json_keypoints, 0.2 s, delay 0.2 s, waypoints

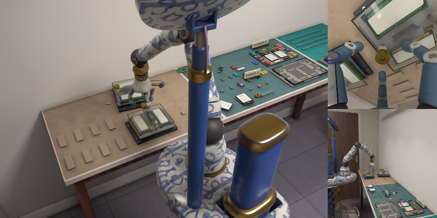R 493 12 98, 0 0 -100, -31 95 0, 81, tips 0 -48 147, 42 25 147, -42 24 147. Base. Camera -546 564 1046, 65 -41 -64, -56 -83 -4
{"arm": {"points": [493.5, 12.1, 218.3, 509.3, -36.2, 98.3, 477.5, 59.9, 98.2], "thumb": [0.0, -48.4, 147.5], "index": [42.2, 24.5, 146.7], "middle": [-42.1, 24.3, 146.7]}, "base": [0.0, 0.0, 0.000]}

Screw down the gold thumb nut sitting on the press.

{"arm": {"points": [487.9, 22.0, 218.3, 510.7, -25.2, 98.4, 465.3, 68.4, 98.1], "thumb": [0.0, -49.6, 146.9], "index": [43.5, 25.1, 146.9], "middle": [-43.7, 25.1, 147.0]}, "base": [0.9, 0.4, 0.000]}
